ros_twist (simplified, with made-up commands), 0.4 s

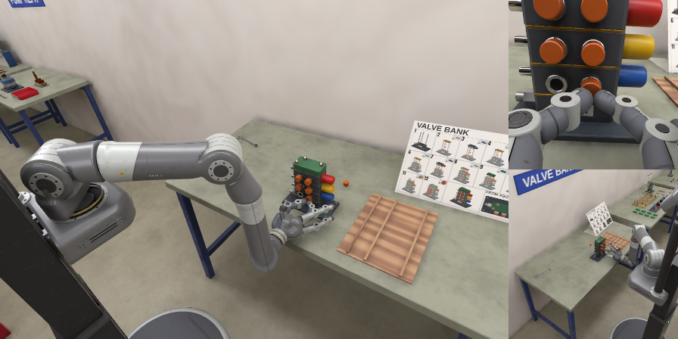R 665 -279 67, 100 9 0, 9 -100 0, 0, tips 0 -13 175, 30 103 174, 0 11 178, -30 99 174. Base. Camera -18 -775 860, 55 60 -59, 67 -73 -12

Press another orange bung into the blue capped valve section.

twist: {linear: {x: -0.001, y: -0.001, z: -0.002}, angular: {x: 0.00, y: 0.00, z: 0.00}}
gripper: {position: 0.018}
thumb: {thumb_x: 0.000, thumb_y: -0.056, thumb_z: 0.020}
index: {index_x: 0.000, index_y: 0.015, index_z: -0.014}
middle: {middle_x: 0.000, middle_y: 0.077, middle_z: 0.030}
ring: {ring_x: 0.000, ring_y: 0.043, ring_z: -0.029}
cmd_vel: {linear: {x: 0.000, y: 0.000}, angular: {z: 0.000}}
